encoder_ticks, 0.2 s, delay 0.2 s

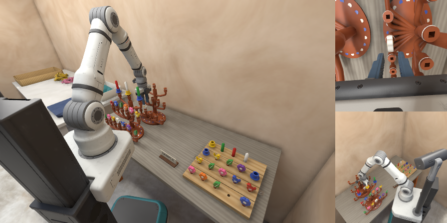R joints 5 36 112 0 32 -68, 556 -46 162, 1 0 -100, 89 -46 1, 27. Torso joints 594. Base. Camera -350 -426 667, 82 20 -53, 19 -98 -8
2108,2460,3318,2043,2407,1277,27,594,0,0,2048

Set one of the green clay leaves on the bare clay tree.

2224,2442,3377,2047,2366,1162,27,594,0,0,2048
